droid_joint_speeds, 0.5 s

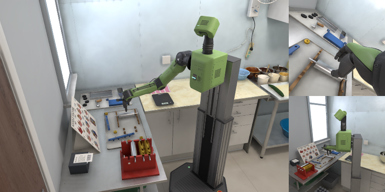R joints 5 39 84 -104 106, 370 -531 930, -3 -6 -100, -41 -91 6, 41, tips 15 19 124, 23 75 126, 6 75 125, -10 40 66. Torso joints 856. Base. Camera 1186 927 1973, -50 -72 -49, -81 58 -3

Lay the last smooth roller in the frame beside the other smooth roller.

[0.00, -0.02, -0.07, 0.07, 0.01, 0.57, 0.000, 0.000, 0.000, 0.000, 0.000, 0.000, 0.000, 0.000, 0.000, 0.000, 0.000, 0.000, 0.000, 0.000, 0.000, 0.000]
